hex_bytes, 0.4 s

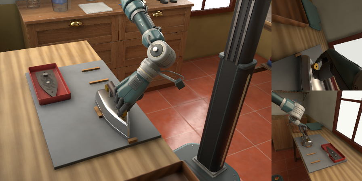R -10 576 737, -30 93 22, -60 0 -80, 8, tips 15 31 124, 16 64 125, 7 45 63, -10 42 56, -22 41 51. Base. Camera 669, 3 55 83, 100 -5 0

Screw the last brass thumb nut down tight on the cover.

8038017FD8827F5946FFF7FC7EC8117FE81881C8008008007FD80F8007FB80C7FA800800800
